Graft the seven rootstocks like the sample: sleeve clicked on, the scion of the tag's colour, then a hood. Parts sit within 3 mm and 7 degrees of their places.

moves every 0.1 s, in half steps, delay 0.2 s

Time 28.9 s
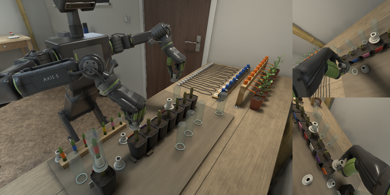C531 R489591355500600501598500479006t514530624i516558626m507544564r490541557l478541552e391554347 L536584433500600501421500561005t515469624i516441626m506456566r490459558l478459553e528547524

Rr499501499 L527514446500532500500m500499499r499499499l500499499
L522528456498526498500
L514532474498518498500
L505528489498510498500r500498499
L500516500
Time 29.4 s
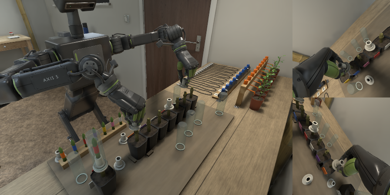C531 R489591355499600501598501479007t515530624i516558626m507545562r490542556l478542551e390554347 L544587418500600501443499582005t515469624i516441626m506455563r490458556l478458551e529549514

hold
hold
hold
hold
R500500502500500498500 L498500500
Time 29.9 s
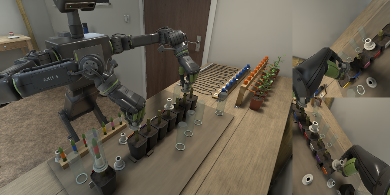C531 R489591355499600501598501479007t515530624i516558626m507545562r490542556l478542551e390554347 L545591416500600500446500584006t515469624i516441626m506455563r490457556l478458551e530551514

R500502500497500494500 L498502498
R500504500497500492500 L498504498
R498508500 L498506500
R498510500 L498508502
R498510502 L498508502
R498508502 L498508500
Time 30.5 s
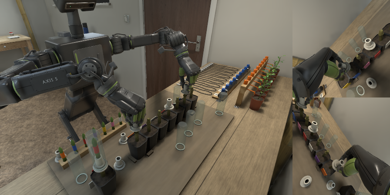C531 R489592355503600499598497479007t515530624i516558626m507545562r490542556l478542551e389556347 L545592416500600500446500584006t515469624i516441626m506455563r490457556l478458551e530552514

R498508500 L498508500
R498508500 L498508500
hold
hold
hold
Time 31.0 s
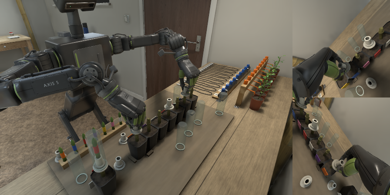C531 R489596355503600499598497479007t516530624i516558626m507545562r490542556l478542551e389557347 L545595416500600500446500584006t515469624i516441626m506455563r490457556l478458551e530553514

R498500500t502524492i504477490m500500501 L498500500t504477492i504522491l501501500
R498504500t504533486i507468484 L498504500t505468486i506531484
R498508500t504534486i506467483r500501500 L498508500t505467486
R498508502t506533485i505467482 L498508500t505467485i505532483
R498510500t506534485 L498510500i506531484
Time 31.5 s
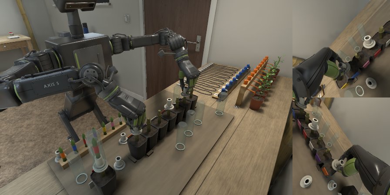C531 R489596355503600499598497479006t514531624i518558626m507545563r490542556l478542551e389557347 L545596416500600500446500584005t516469624i517442626m506455563r490457556l478458551e530553514

R498516500 L498514500
R498520500 L498520500
R498524498 L500524500
R498530498 L500528500
R498534498 L500532500t503467486
